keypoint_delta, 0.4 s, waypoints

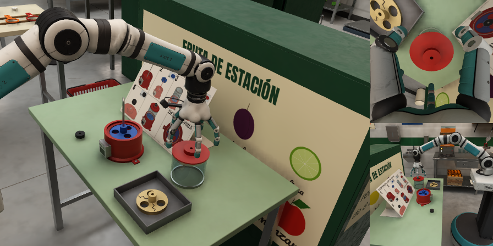R 84 675 971, 0 100 0, 87 0 50, 148, tips 0 -82 147, 78 -25 147, 49 66 147, -48 66 147, -78 -25 147. Camera 843, 5 54 84, 100 -9 0

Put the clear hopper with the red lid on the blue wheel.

R503581500496500498503500504t500500500i499500500m500500500r500500500l501500500
